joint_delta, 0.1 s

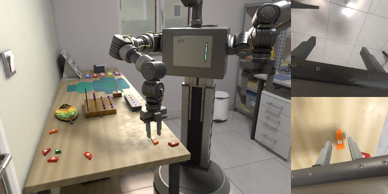R joints 94 4 -112 81 -69 7 117, 546 -58 39, 0 0 -100, -77 64 0, 40. L joints 140 49 -129 136 -69 23 -149, 384 331 237, 0 0 -100, -66 75 0, 110. Torso joints 702. Base. Camera 1340 286 515, -85 -41 -33, -42 91 -3

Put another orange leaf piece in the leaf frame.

R489498496492506493495500 B500500500
